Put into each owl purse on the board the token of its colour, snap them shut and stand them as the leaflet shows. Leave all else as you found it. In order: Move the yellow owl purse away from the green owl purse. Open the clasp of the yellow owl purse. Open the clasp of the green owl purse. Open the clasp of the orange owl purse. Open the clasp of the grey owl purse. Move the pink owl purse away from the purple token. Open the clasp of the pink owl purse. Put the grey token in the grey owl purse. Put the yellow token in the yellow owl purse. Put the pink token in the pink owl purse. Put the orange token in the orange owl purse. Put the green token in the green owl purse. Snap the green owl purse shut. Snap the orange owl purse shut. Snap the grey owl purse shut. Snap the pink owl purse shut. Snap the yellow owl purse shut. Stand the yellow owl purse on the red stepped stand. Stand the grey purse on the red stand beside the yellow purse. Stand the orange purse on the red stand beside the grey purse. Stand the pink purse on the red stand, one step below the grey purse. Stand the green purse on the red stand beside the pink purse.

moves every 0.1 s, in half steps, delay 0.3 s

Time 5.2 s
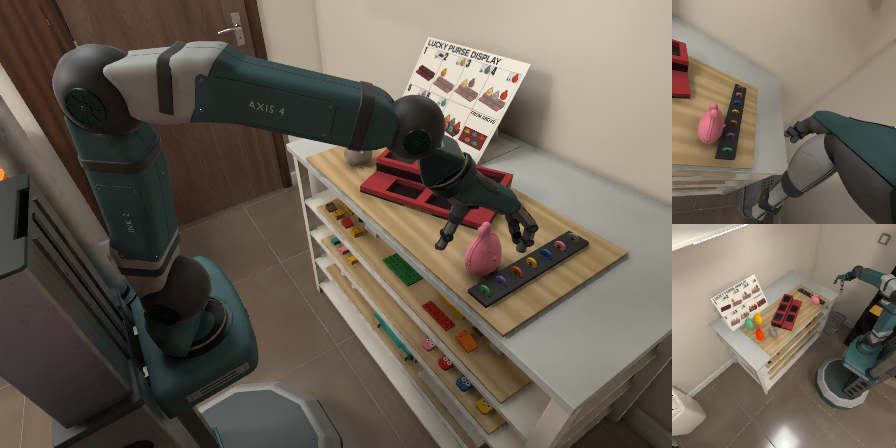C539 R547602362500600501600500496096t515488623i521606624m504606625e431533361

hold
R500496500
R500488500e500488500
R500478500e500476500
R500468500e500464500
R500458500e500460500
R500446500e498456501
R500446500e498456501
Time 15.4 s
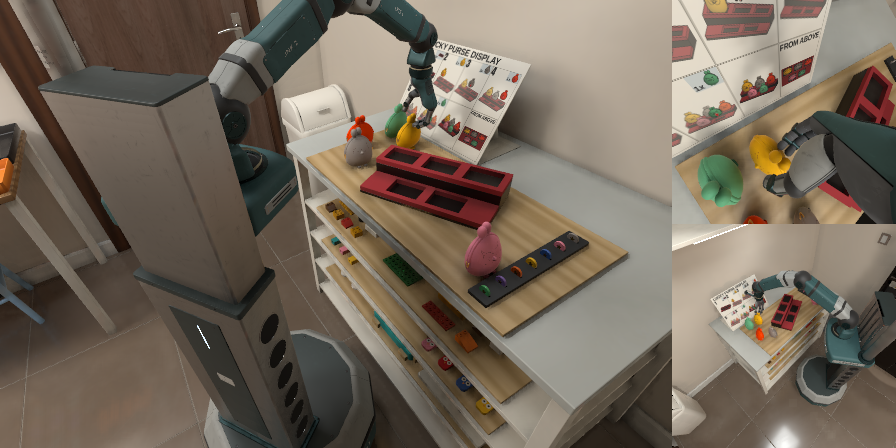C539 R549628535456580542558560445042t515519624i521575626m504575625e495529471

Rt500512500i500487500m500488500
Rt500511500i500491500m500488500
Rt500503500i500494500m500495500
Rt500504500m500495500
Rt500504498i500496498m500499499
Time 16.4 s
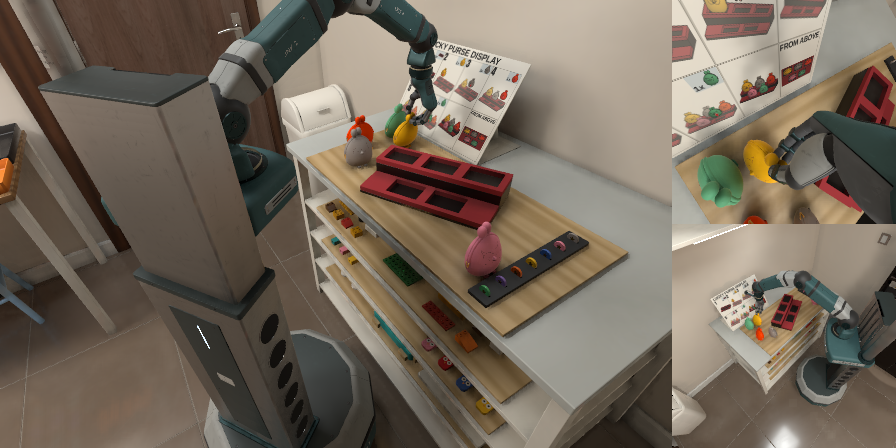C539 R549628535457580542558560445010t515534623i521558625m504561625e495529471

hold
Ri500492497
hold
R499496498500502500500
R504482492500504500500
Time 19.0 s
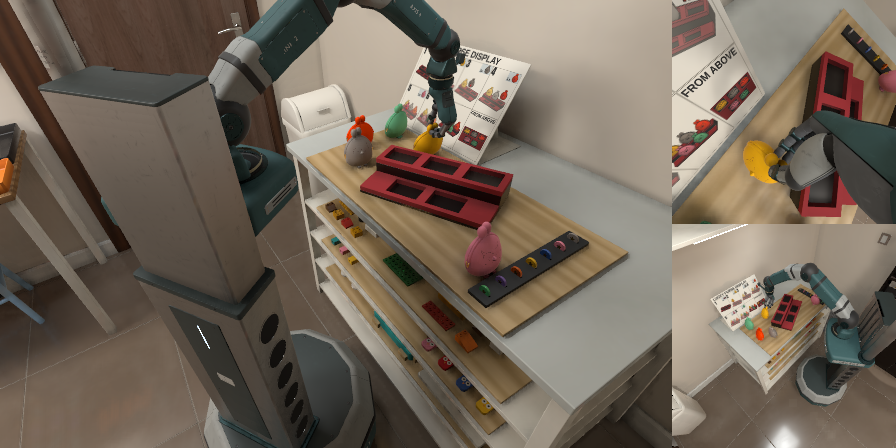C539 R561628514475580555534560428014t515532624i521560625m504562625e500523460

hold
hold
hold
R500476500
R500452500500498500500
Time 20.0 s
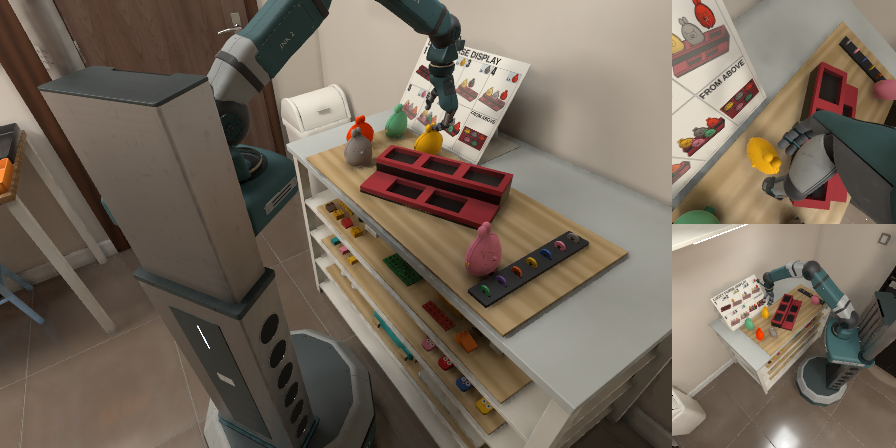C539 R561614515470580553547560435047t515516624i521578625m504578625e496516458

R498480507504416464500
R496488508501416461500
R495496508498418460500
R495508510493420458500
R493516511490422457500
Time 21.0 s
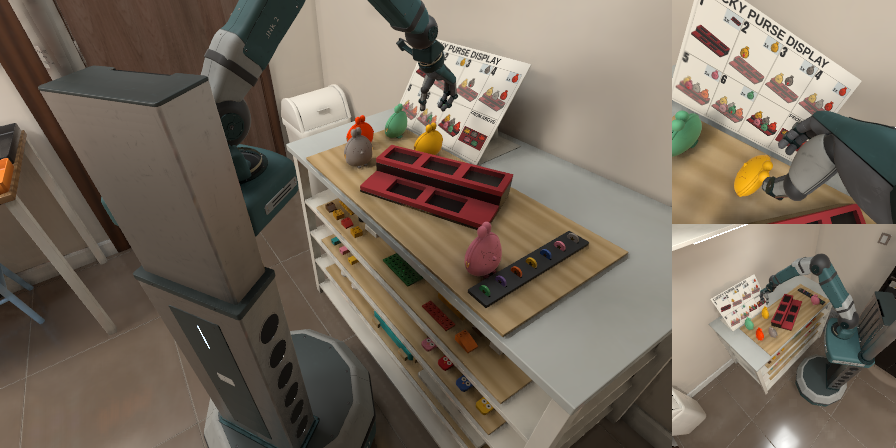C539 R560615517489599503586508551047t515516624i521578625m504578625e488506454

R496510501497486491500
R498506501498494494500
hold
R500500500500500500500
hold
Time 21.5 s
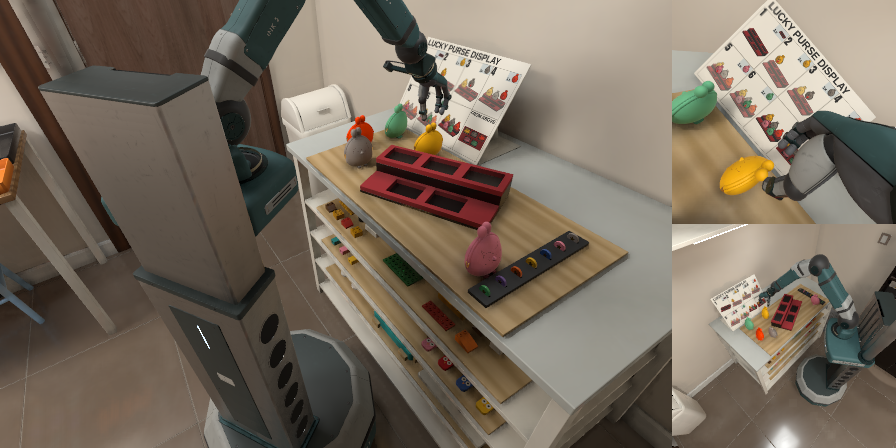C539 R560618517501600499577500564047t515516624i521578625m504578625e488507455

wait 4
R494520496
R491538493
R494544496
R499536498
R500522500
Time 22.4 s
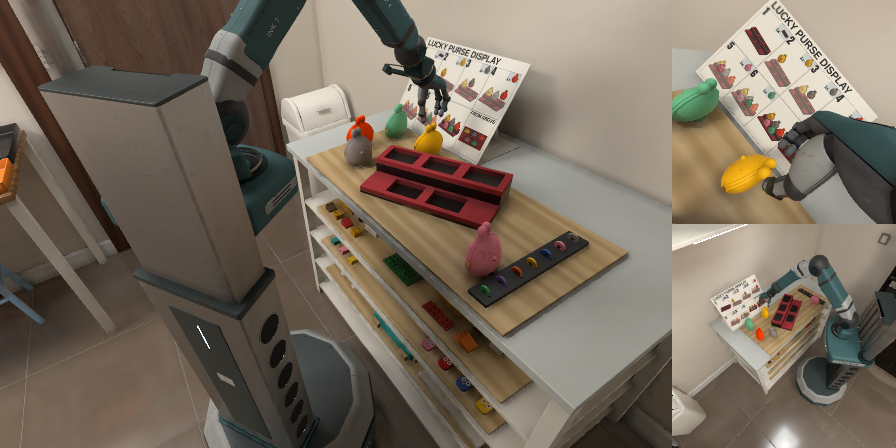C539 R559622516501600499577500564047t515516624i521578625m504578625e489508456

R500508500
hold
hold
Rt500507500i500494500m500494500
Rt500512500i500488500m500488500
Rt500508500i500492500m500492500
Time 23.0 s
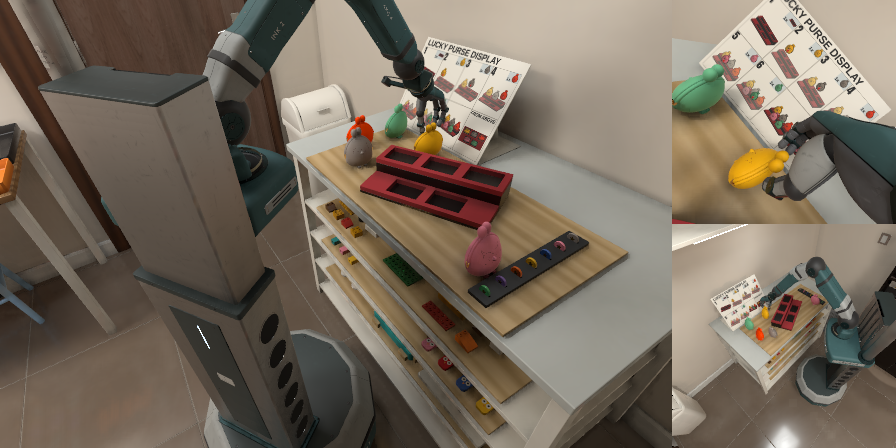C539 R559627516501600499577500564047t515516624i521578625m504578625e491511458

Rt501510498i500494499m500498499
Rt502524493i499487496m500494497
Rt504537485i499477492m501488495
Rt504536484i499477491m501484494
Ri499484494m502477492
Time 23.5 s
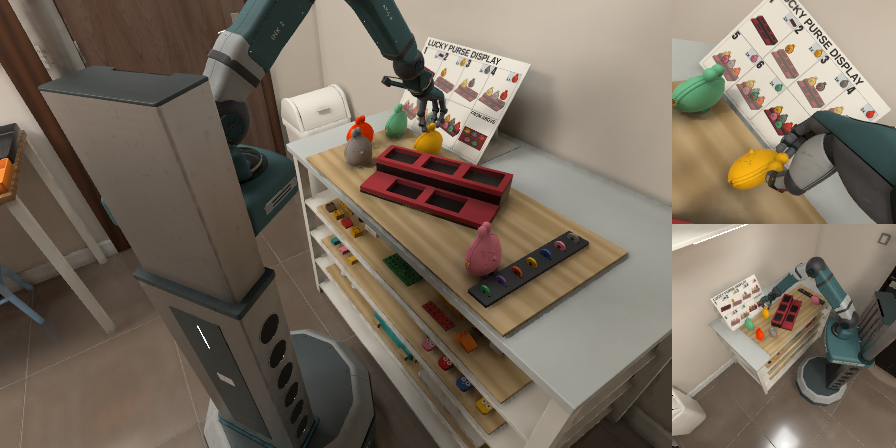C539 R559627516501600499577500564026t515528623i521567625m504571625e491511458

Rt502529487i499487495
Rt501525489i499490496m501482494
R500500500t500520493i500494498m501485496
Rt499515495i500498499m501487496
Rt498511497i500501500m502488497
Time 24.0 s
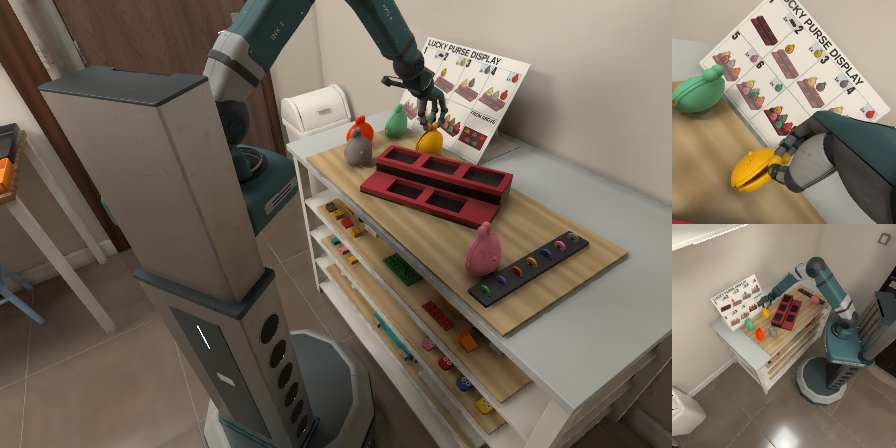C539 R559627516501600499577500564017t517533623i521558623m503573626e491510458

Rt498507498i500501500m501491498
R500500500t500503499i500499500m500497499
R500498500t501500500i500501500m499501500
Rt501498500i500503501m500503500
R500494500t500496500i500505501m500505500
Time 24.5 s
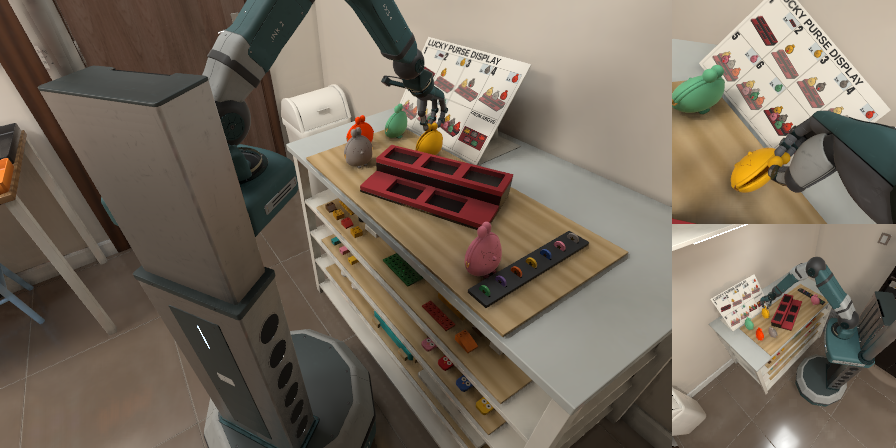C539 R559627516501600499577500564020t516532623i521560623m503574626e491510458

R500480500t499488500i500511501m501506499
R500468500t499490501i500511501m501503499
R500466500i500508501m501497499
R500476500t500497501i500504501m501494500
R500486500
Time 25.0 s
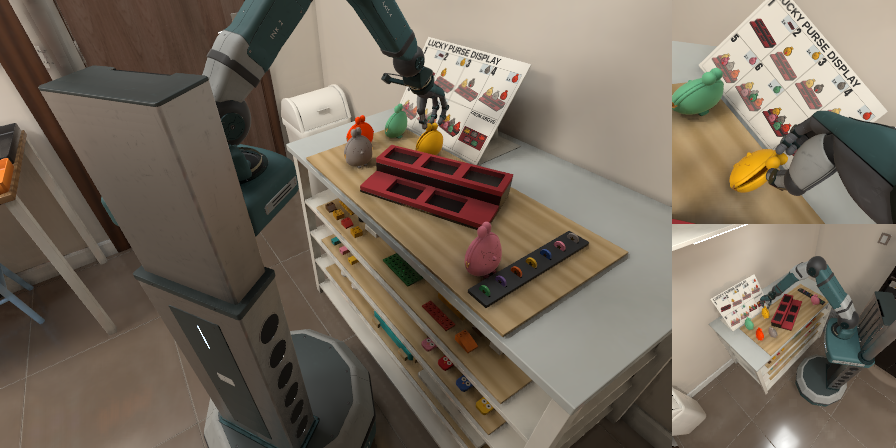C539 R559623516501600499577500564038t516522623i521570624m503580626e489508456

hold
hold
hold
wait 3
R510512503
R520524508
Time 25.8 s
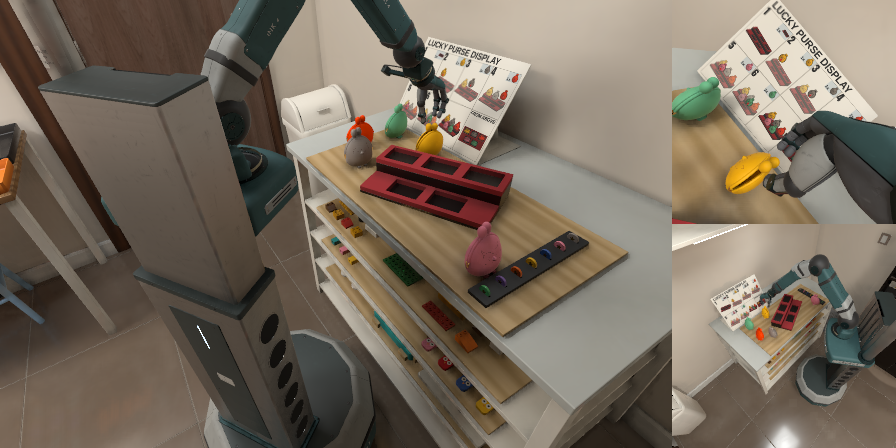C539 R559620516501600499577500564040t515519624i521574625m504574626e488507455

R526530512500502500500
R521526516
R508516523500498500500
R499508532500494500500
R493504539500494500500
R493504539502494499500
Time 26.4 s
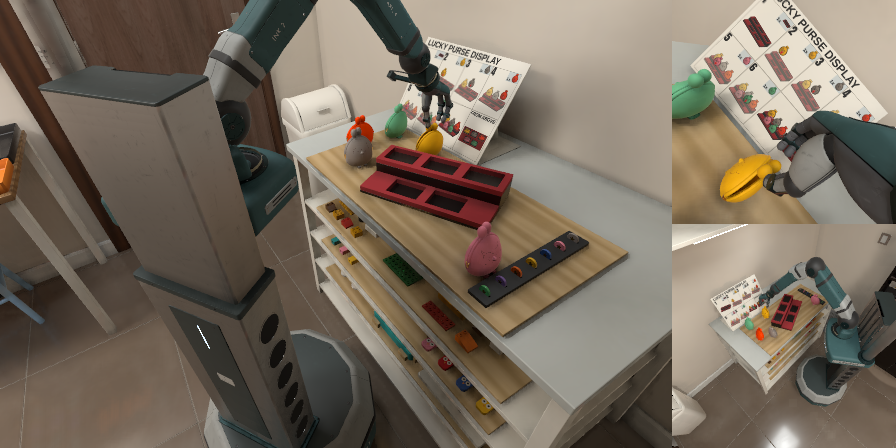C539 R563626519501600499577500563040t515519624i521574625m504574626e492513459

R492508537502494499500
R493510532500494500500
R495506521
hold
hold
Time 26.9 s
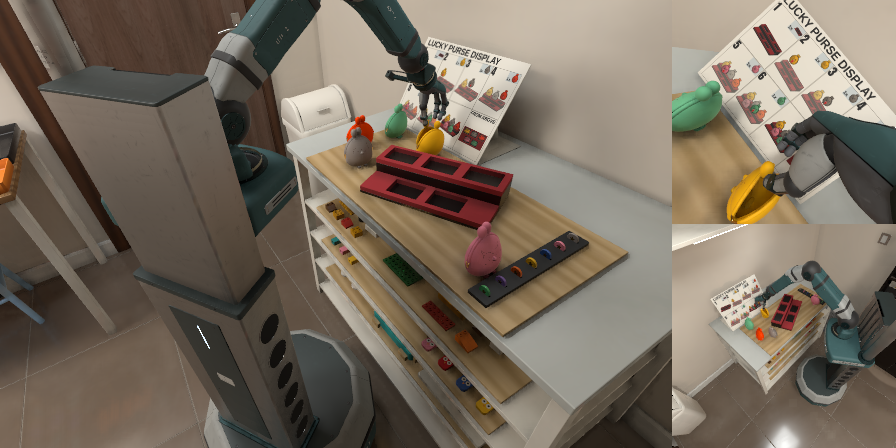C539 R562627528501600499574500567040t515519624i521574625m504574626e492517463

hold
hold
hold
hold
R501478497t500496500i500504500m500503500
R499456496
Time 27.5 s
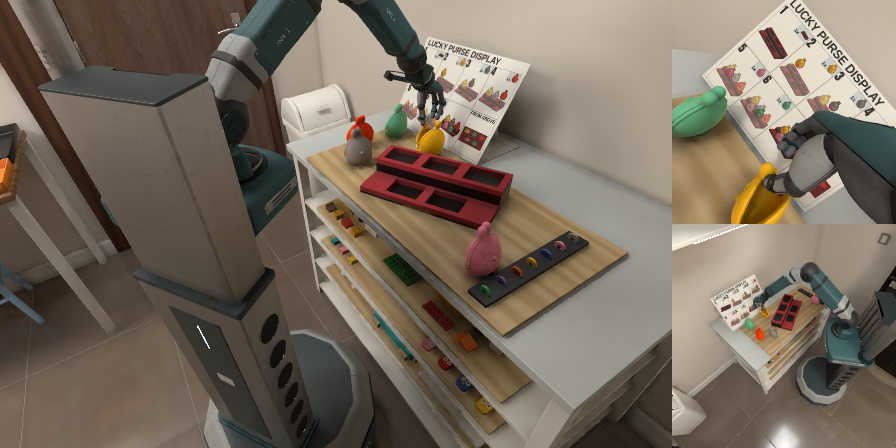C539 R561628530501600499573500568040t515519624i521574625m504574626e492517464

R487438511499496498500t500497500
R472436534497488499500
R453450562496478495500
R438470580494472496500
R434496586494470496500
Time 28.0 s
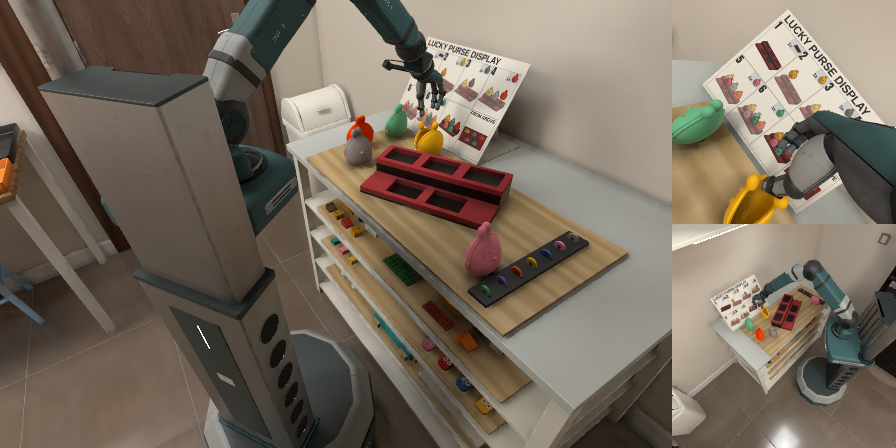C539 R559617532502600498571500571046t515516624i521578625m504577626e488512462

R436516581496474495500
R449524564498480494500
R462522546499484496500
R477514530499490498500
R485510518
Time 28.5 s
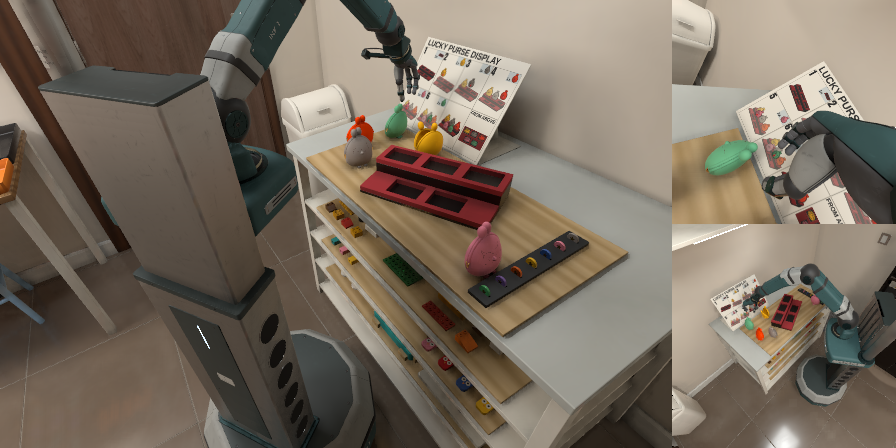C539 R544616551507600495553501585047t515516624i521578625m504577626e482514470

R493504509500498500500
hold
R498500501
hold
hold
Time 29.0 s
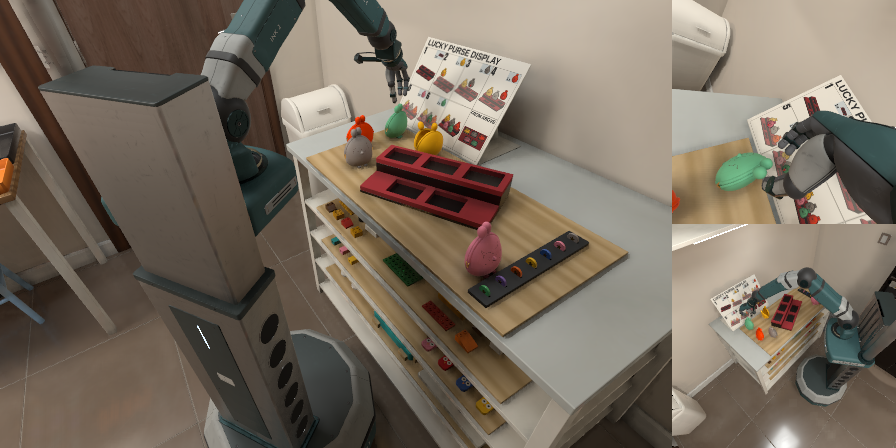C539 R541618556509599494548501588047t515516624i521578625m504577626e482516473

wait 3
R498520494
R495538491501502502500
R497544492
R499536498
R500522500
hold
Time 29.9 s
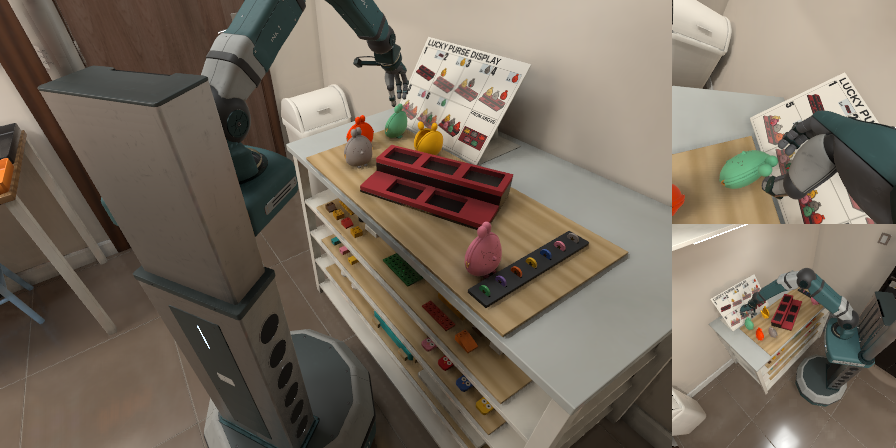C539 R540624555508600494549501587047t515516624i521578625m504577626e482518474

hold
hold
Rt500512500i500488500m500488500
Rt500507499i500496499m500498499
Rt501520496i499488498m500493498
Rt500504500i500495500m500495500
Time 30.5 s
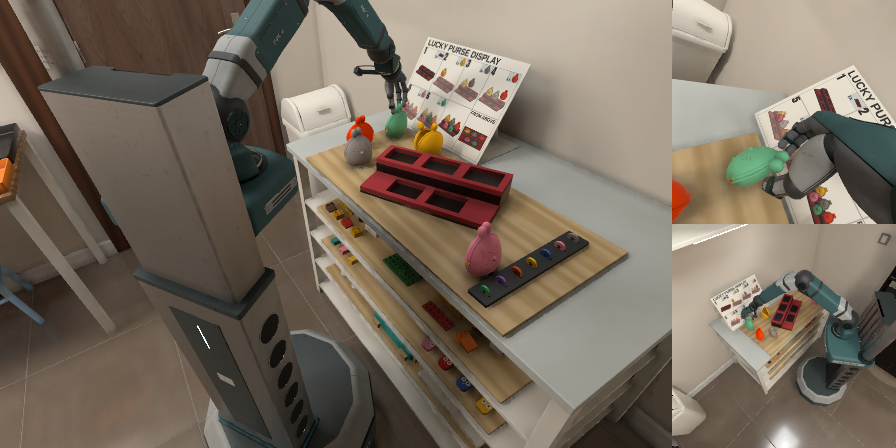C539 R540627555508600495549501587042t515518625i521575626m504575626e483520475

Rt500496501i500500501m500501501
Rt501511497i500494498m500495498
Rt503529489i499485494m500491496
Rt504537484i499478491m500487495
Rm501485494
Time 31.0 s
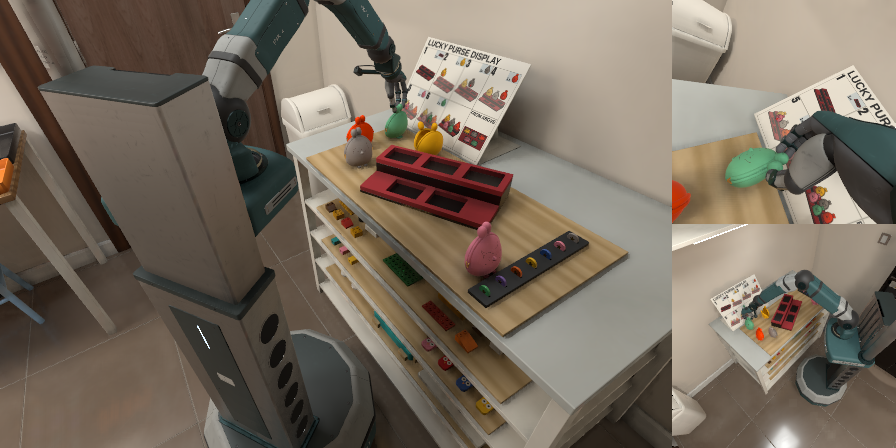C539 R540627555508600495549501587030t515525624i521568625m504571626e483520475

Rt501529487i499485495m502477492
Rt501527488i499487496
Rt500524490i500489497m502479493
Rt499520492i500494498m502486495
Rt498515495i500498500m502488496
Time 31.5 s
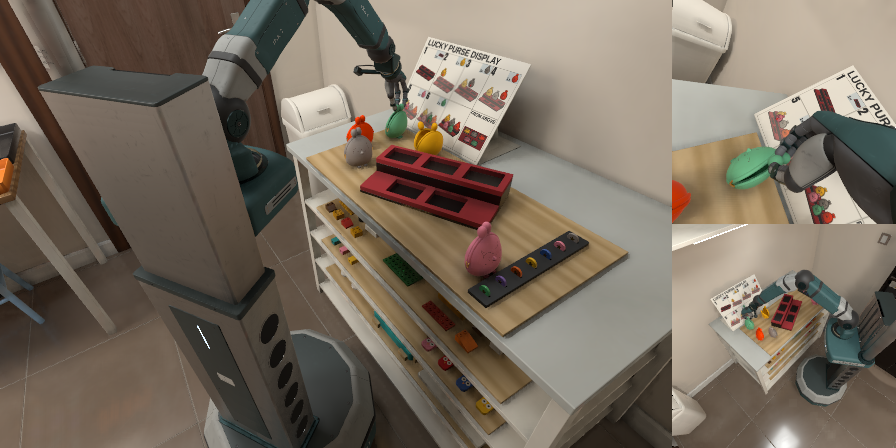C539 R540627555508600495549501587017t517534622i521558622m503572626e483520475

Rt497510497i500502501m501489497
Rt499505498i500501500m501494498
R502502499t501501500i500499500m500499500
R502500499t501499500i500501500m500502500
Rt501497500i500504500m500504500
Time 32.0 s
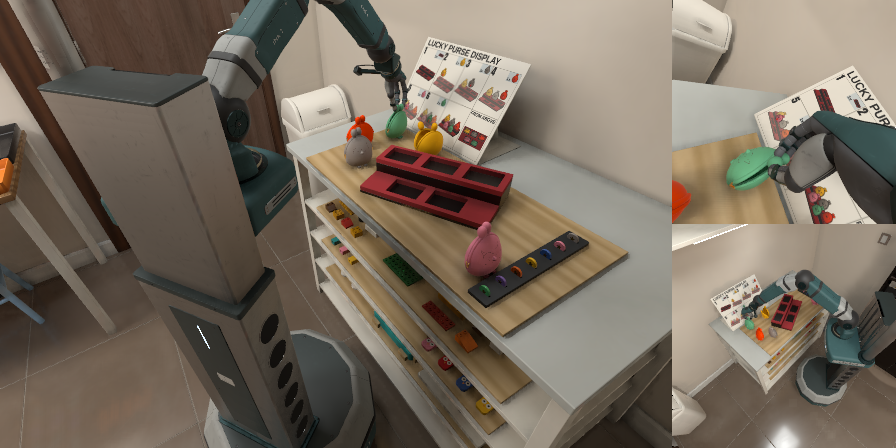C539 R540627555508600495549501587018t516532623i521558623m503573626e483520475

R500490500t500491500i500511501m500506499
R500474500t499488501i500514502
R500464500t498491501m501500499
R499470498m501496500
R500480500
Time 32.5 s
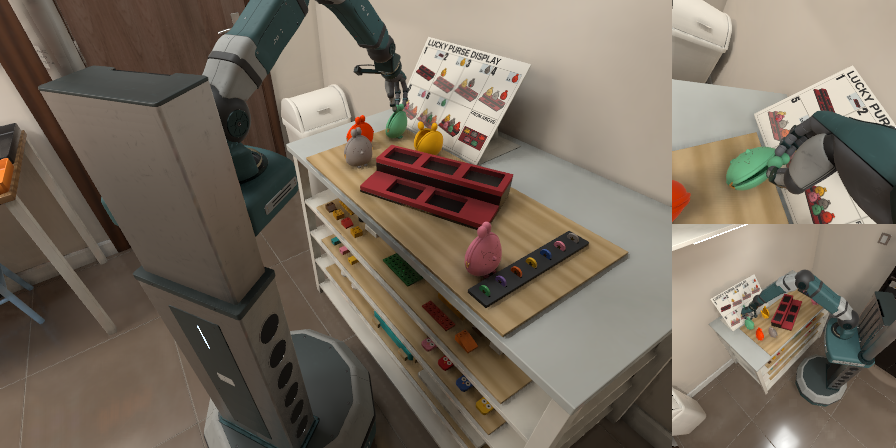C539 R540625555508600495549501587031t517526623i521566624m503578626e482518474

R500492500m500497500
hold
hold
hold
hold
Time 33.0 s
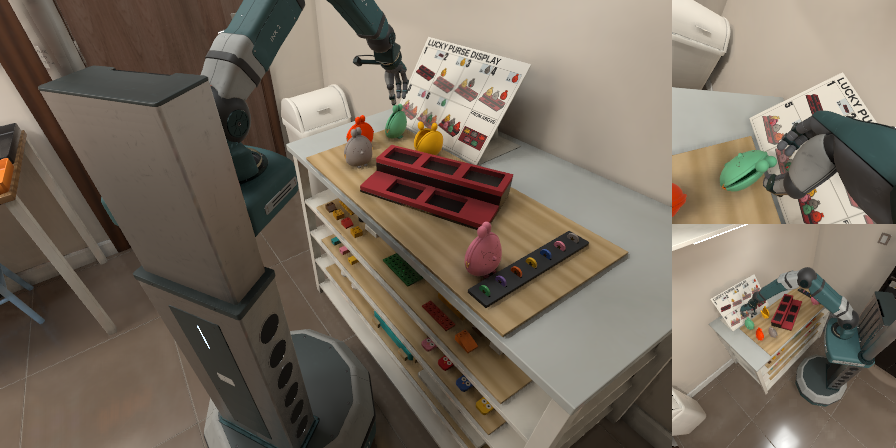C539 R540620555508600495549501587040t515519624i521573625m504575625e481516473

hold
R510512503
R518526508500502500500
R518532515
R509528518500500500500
R491514522500496500500
R478504527502494499500
R472502529502492499500
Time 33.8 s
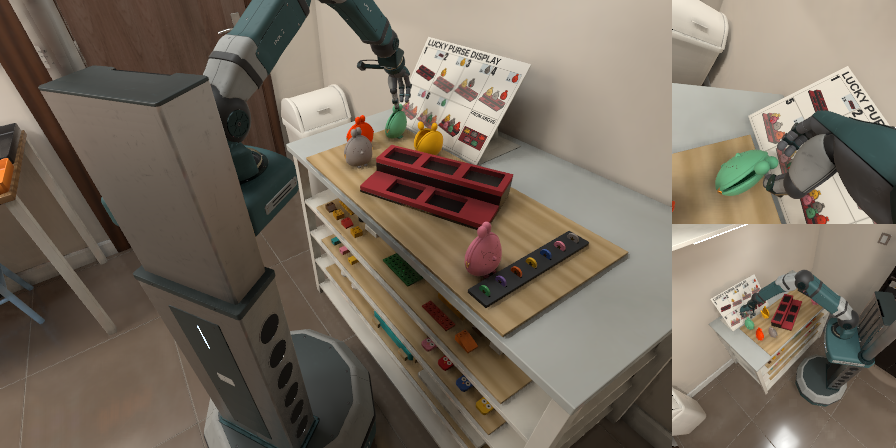C539 R543625557508600494550501587040t515519624i521574625m504575625e484522476

R471506530500492500500
R470508528500494500500
R473508525500494500500
R483504517
hold
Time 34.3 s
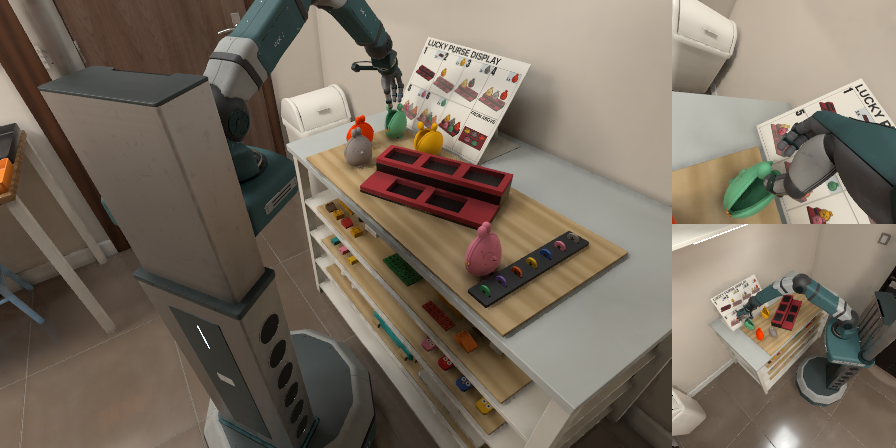C539 R536627564508600495545501589040t515519624i521574625m504575625e482524479

hold
hold
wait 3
R503476497
R508454493500502500500
R526454484500506500500
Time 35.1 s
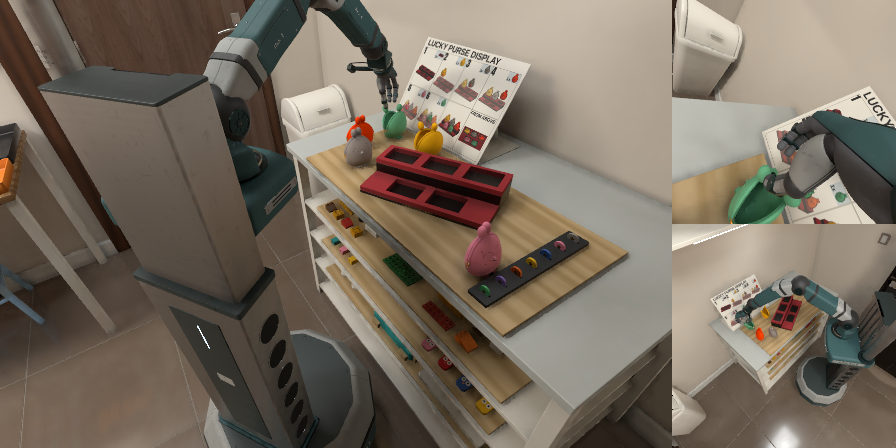C539 R534628567508600495543501590040t515519624i521574625m504575625e481525480

R547472476500508500500
R564498470500512500500
R569518468500512500500
R547534476500508500500
R520538491
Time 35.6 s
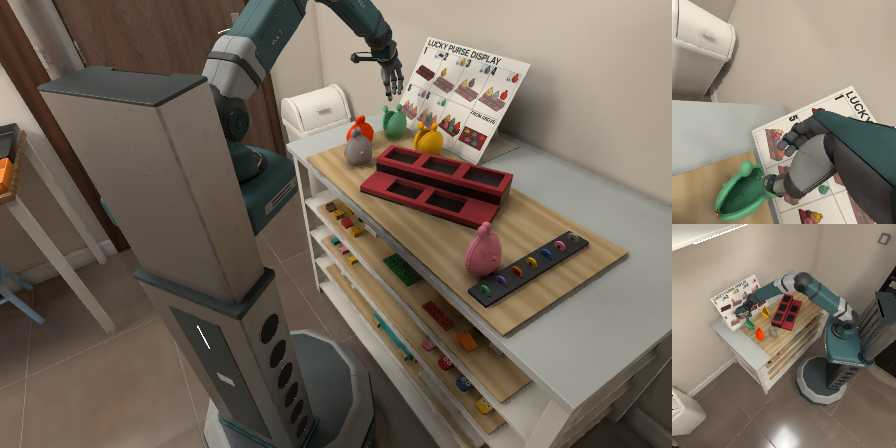C539 R541619563508600495547500588040t515519624i521574625m504575625e483522476

R491526503500498500500
R475508513500496500500
R464498518500494500500
R462498518500492500500
R462500518500492500500
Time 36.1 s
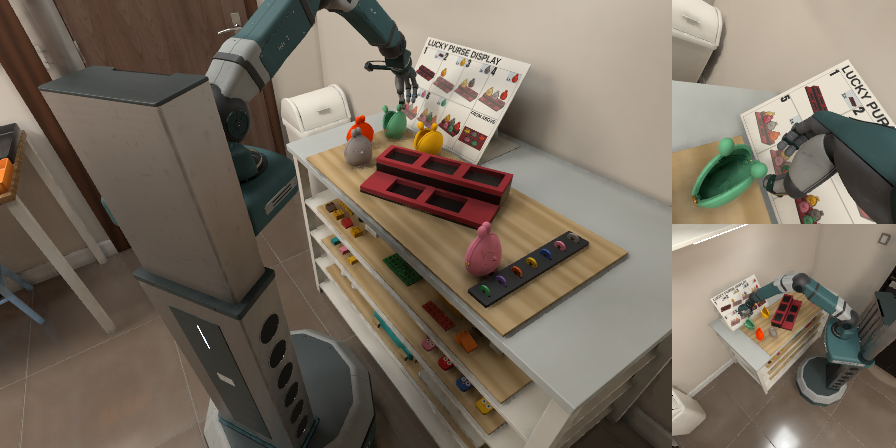C539 R547626560508600495550501586040t515519624i521574625m504575625e486526477

R463504520500494500500
R465506519500494500500
R468508516500494500500
R478506510
hold
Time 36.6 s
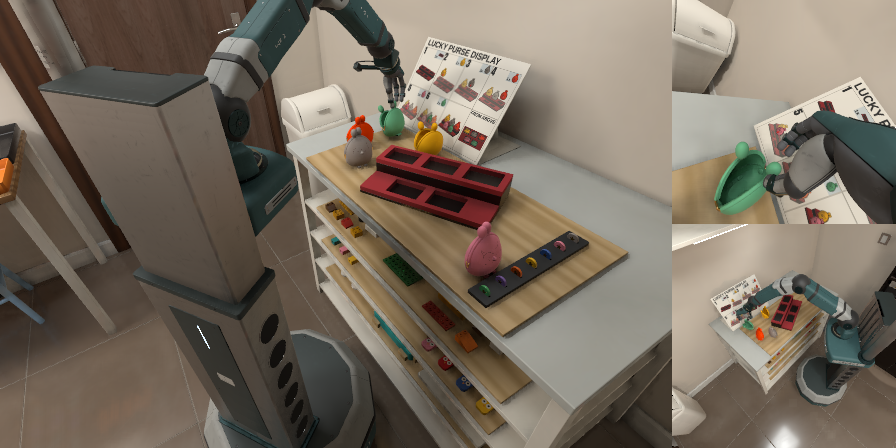C539 R538627565508600495545501589040t515519624i521574625m504575625e482525480

hold
hold
R504476499t500497500i500504500m500503500
R502454495500502500500
R488436479506510504500
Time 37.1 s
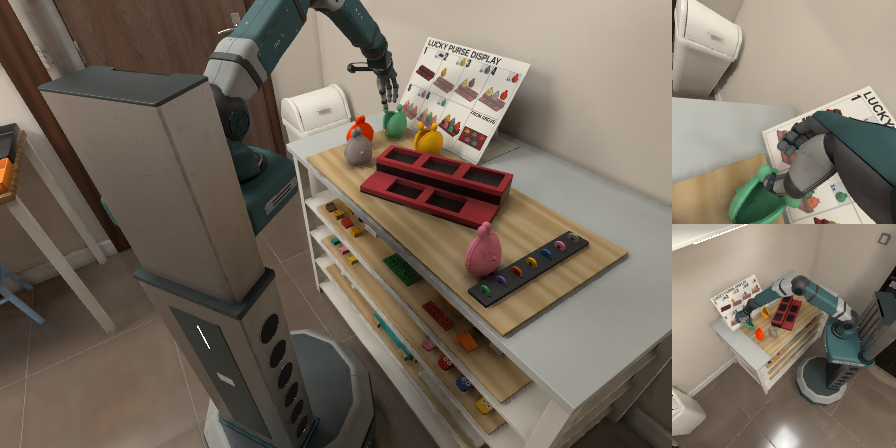C539 R534628567508600495543501590040t515519624i521574625m504575625e481525480

R466438459510518511500
R443450438514528516500
R426472421517534522500
R422498416517536524500
R426516421517534524500
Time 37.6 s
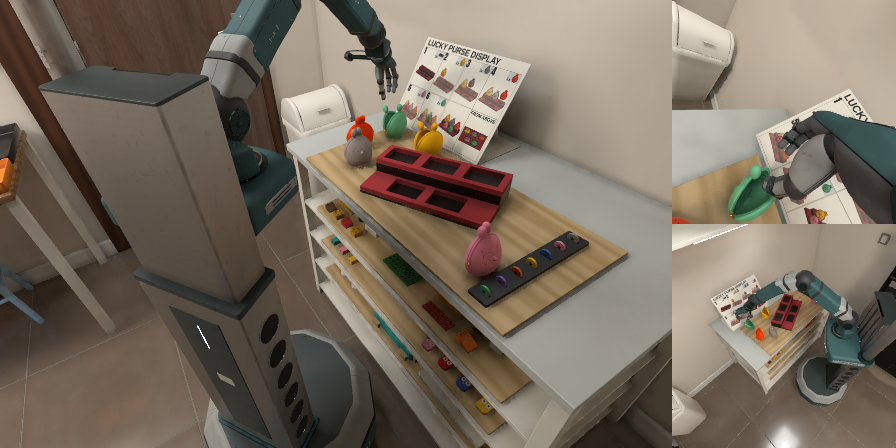C539 R530615561504600500551498586046t515516624i521577625m504578625e476511472

R441524439513526519500
R456522456509518514500
R473516472505512509500
R483512483504508505500
hold
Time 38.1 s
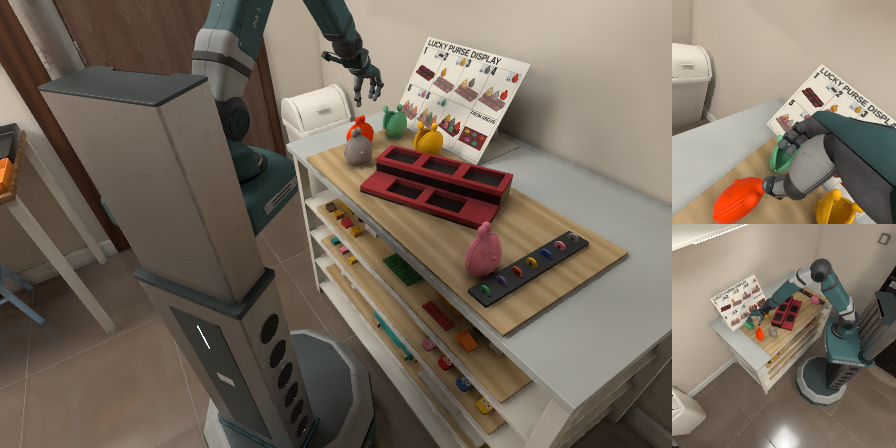C539 R512616543488598516573498568046t515516624i521577625m504578625e468500462

R497502499
hold
hold
hold
hold
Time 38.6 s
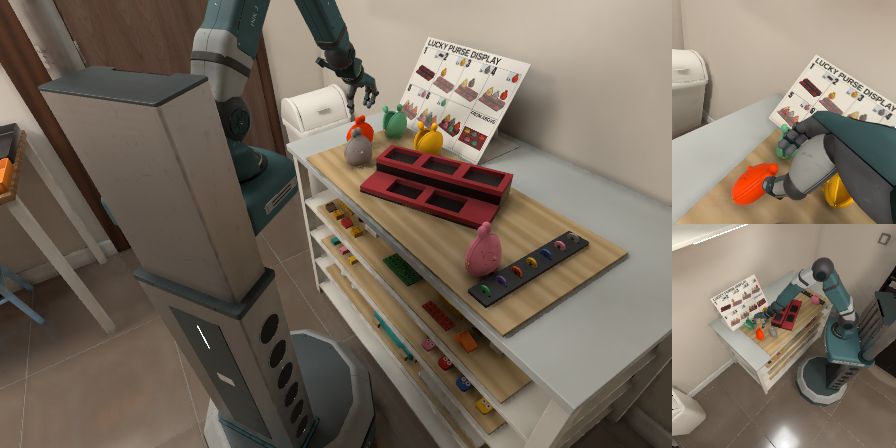C539 R509618540485597520576498565046t515516624i521577625m504578625e468499462

hold
R497520497
R496540495500498500500
R499546496
R499538498
R499522498500500500500
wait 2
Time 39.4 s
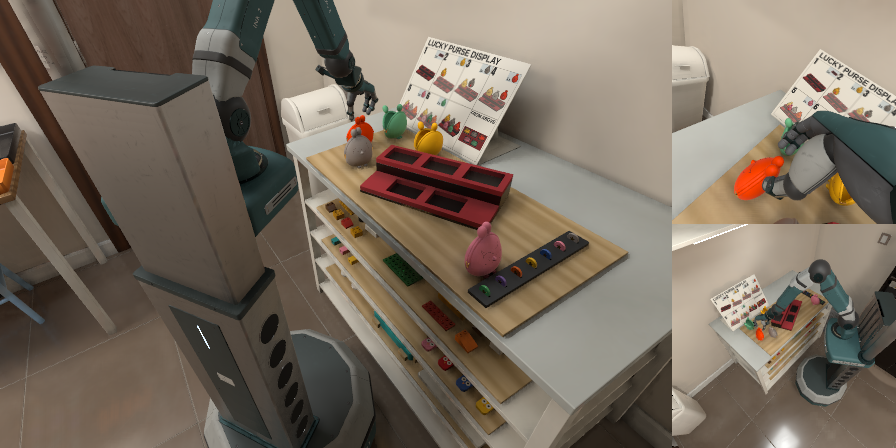C539 R508625539486597519576498565046t515516624i521577625m504578625e470503466

hold
Rt500512500i500489500m500488500
hold
Rt500504500i500496500m500496500
Rt501509498i499496499m500498499
Rt502525492i499486496m500493497
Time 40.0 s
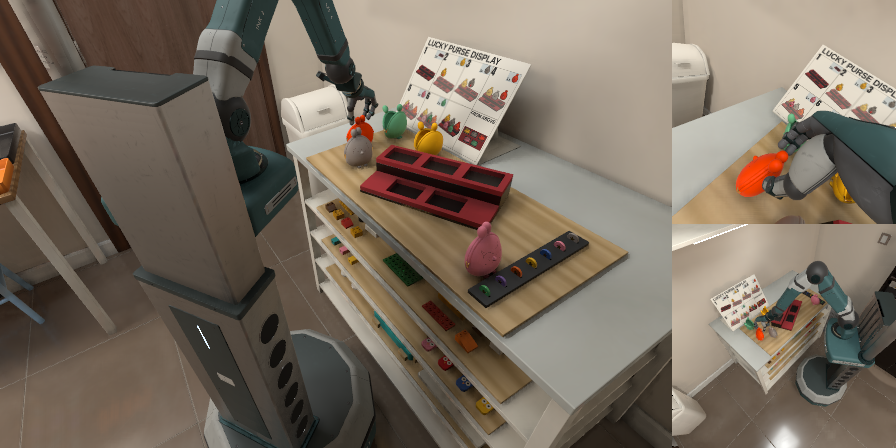C539 R508627539486597519576498565035t515522624i521572625m504572626e471504467

Rt504538484i499476491m501487494
Rt504536484i499477491m501485494
Rt501526489i499489496m502479492
Rt500524491i499492498
Rt500521492i500493498m501482494
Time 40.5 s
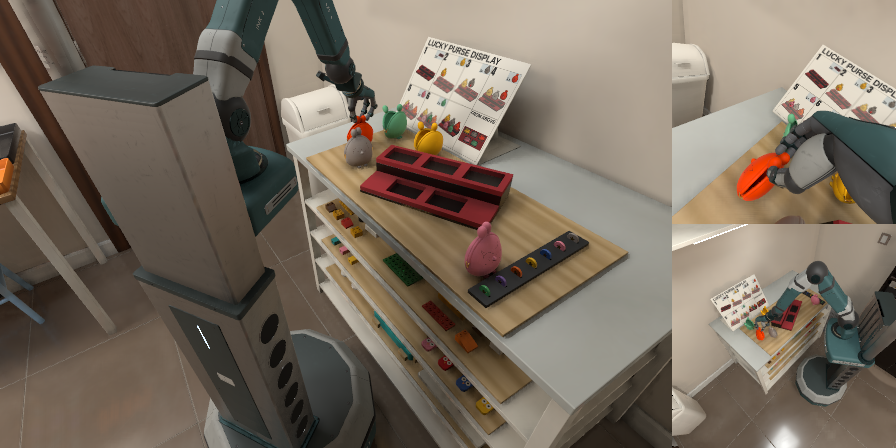C539 R508627539486597519576498565017t517533622i521559622m503573626e471504466

Rt499519493i500496499m501486496
Rt498515495i500499500m501488496
Rt498511497i500501501m502489497
Rt499506498m501494498
R502500499t501500500i500499500m500499500
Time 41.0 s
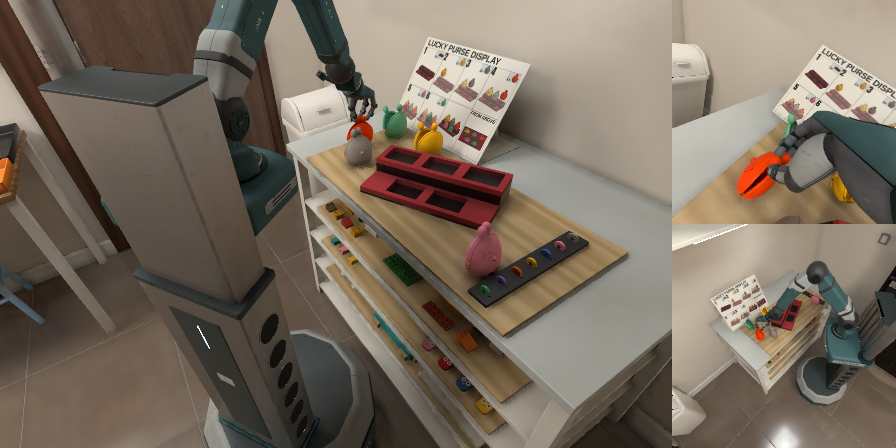C539 R508627539486597519576498565018t517533623i521559623m503572626e471504466

Rt500498500i500502500m499502500
R500498500t500496500i500504500m500503500
R500488500t499491500i500510501m500506499
R500474500t499490501i500512502m501505499
R500466500m501500499
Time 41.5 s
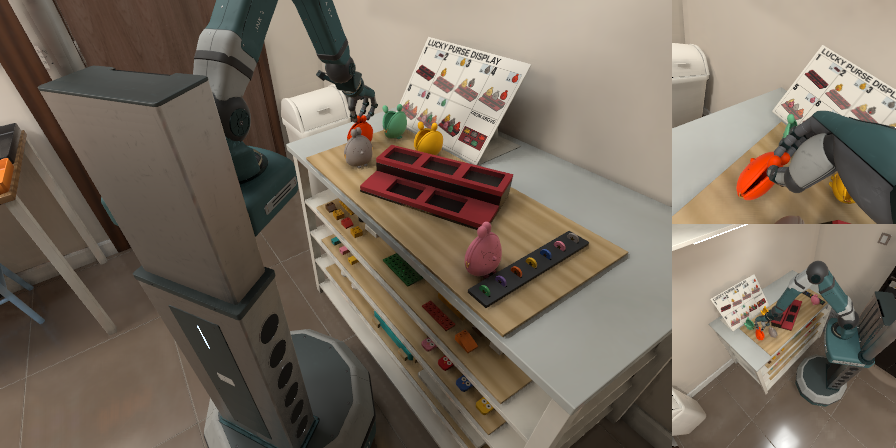C539 R508627539486597519576498565022t517530623i521560623m503574626e471504466

R500470500t499496501i500505501m501496500
R500480500i500503500
hold
hold
hold
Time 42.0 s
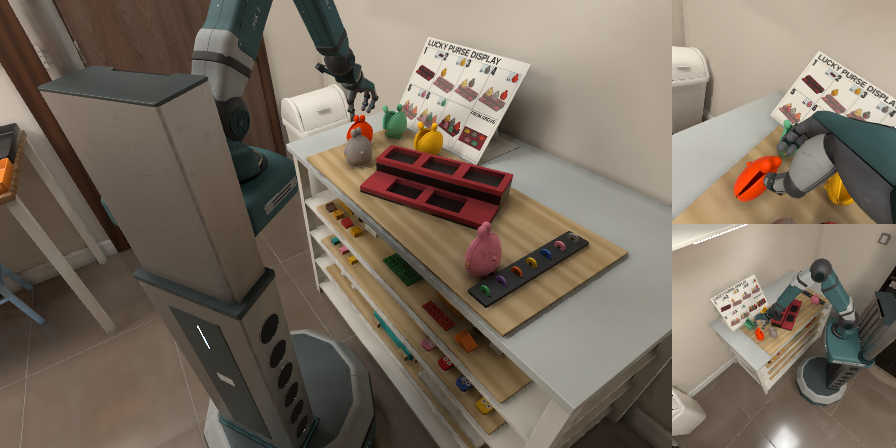C539 R508621539486597519576498565040t515520624i521573625m504576625e468500463

R500496504492488495500t500496500i500504500m500503500
R500492506484478491500
R501490508486478490500t500497500
R500492506489484493500
hold
